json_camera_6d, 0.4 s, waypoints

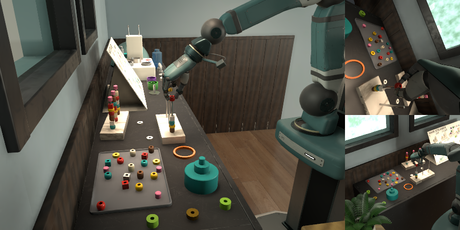R -2 -62 899, -14 77 63, -90 17 -41, 6, tips 15 32 124, 16 61 125, 7 45 62. Base. Camera 454, 0 -92 -39
{"arm": {"position": [-0.002, -0.062, 0.899], "rotation": [0.420, 0.618, -0.664, -0.896, 0.170, -0.409], "gripper": 0.006, "thumb": [0.015, 0.032, 0.124], "index": [0.016, 0.061, 0.125], "middle": [0.007, 0.045, 0.062]}, "base": [0.000, 0.000, 0.000]}

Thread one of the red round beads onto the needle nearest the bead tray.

{"arm": {"position": [-0.001, -0.037, 0.910], "rotation": [0.419, 0.619, -0.664, -0.897, 0.168, -0.410], "gripper": 0.000, "thumb": [0.016, 0.042, 0.122], "index": [0.018, 0.051, 0.122], "middle": [0.007, 0.045, 0.062]}, "base": [0.000, 0.000, 0.000]}
